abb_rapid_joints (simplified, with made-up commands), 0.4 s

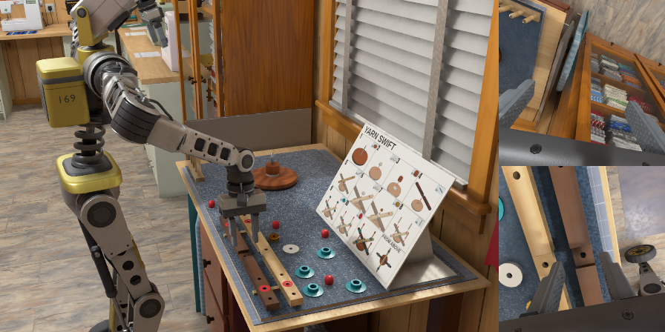R joints 84 100 -116 109 -109 63 115, 259 -516 75, -2 -14 -99, -99 15 0, 44. L joints 144 80 -102 121 -70 109 -136, 324 340 437, 26 0 -97, 0 100 0, 110. Torso joints 471. Base. Camera -227 -1614 778, 38 84 -39, 90 -43 -2
T_ROB_R: MoveAbsJ [84.3,99.8,-116.1,109.0,-108.9,62.6,114.7], v10, fine, tool0;
T_ROB_R: g_MoveTo 43.8;
T_ROB_L: MoveAbsJ [144.1,80.3,-102.3,121.2,-70.2,108.9,-136.4], v10, fine, tool0;
T_ROB_L: g_MoveTo 110.0;
Set_torso [471.3];
Set_base [0.0,0.0,0.0];

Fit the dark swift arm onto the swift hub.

T_ROB_R: MoveAbsJ [81.5,96.2,-119.3,106.0,-110.0,56.7,117.0], v80, fine, tool0;
Set_base [-0.1,0.0,0.0];
